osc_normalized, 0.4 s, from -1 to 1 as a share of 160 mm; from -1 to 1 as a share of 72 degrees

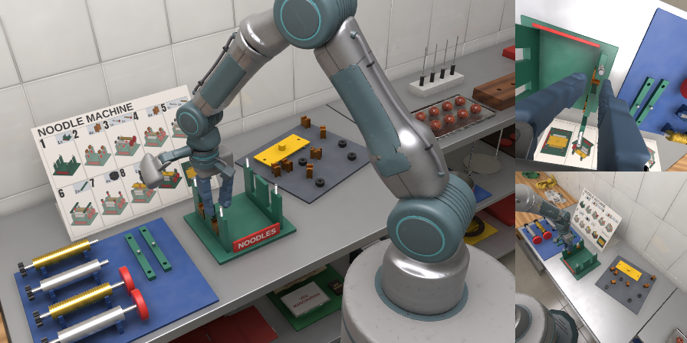R 517 126 124, 0 0 -100, 21 98 0, 24. Base. Camera -326 705 928, 62 -54 -57, -68 -73 -5

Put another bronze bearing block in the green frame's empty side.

[0.032, -0.282, 0.125, -0.002, -0.003, -0.055, 0.35, 0.000, 0.000, 0.000]
